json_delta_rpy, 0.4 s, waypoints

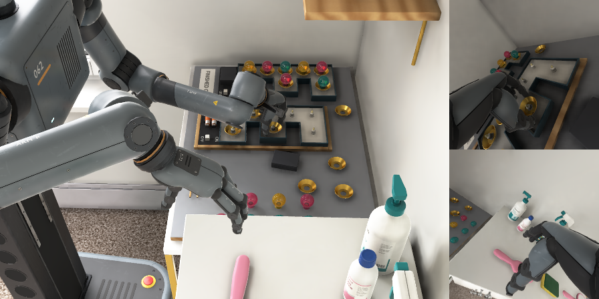R 450 -241 1162, -1 -1 -100, 100 1 -1, 96, tips 17 -13 122, 29 106 123, 6 107 125, -18 107 121. L 520 322 827, -1 0 -100, -41 -91 0, 28, tips 17 -15 124, 26 -75 125, 6 -44 73, -13 -40 65. Camera 586 -766 1850, -13 68 -72, 99 15 -3

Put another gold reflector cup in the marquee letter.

{"right": {"position": {"x": 0.0, "y": -0.1, "z": 0.0}, "thumb": {"thumb_x": 0.0, "thumb_y": 0.1, "thumb_z": 0.0}, "index": {"index_x": 0.0, "index_y": -0.1, "index_z": 0.0}, "middle": {"middle_x": 0.0, "middle_y": -0.1, "middle_z": 0.0}, "ring": {"ring_x": 0.0, "ring_y": -0.1, "ring_z": 0.0}}, "left": {"position": {"x": 0.7, "y": -0.9, "z": 1.9}, "grip": 0.31, "thumb": {"thumb_x": -0.1, "thumb_y": 0.0, "thumb_z": 0.0}, "index": {"index_x": -0.1, "index_y": -2.3, "index_z": 0.0}, "middle": {"middle_x": 0.0, "middle_y": 0.0, "middle_z": 0.5}, "ring": {"ring_x": 0.0, "ring_y": 0.0, "ring_z": 0.5}}}
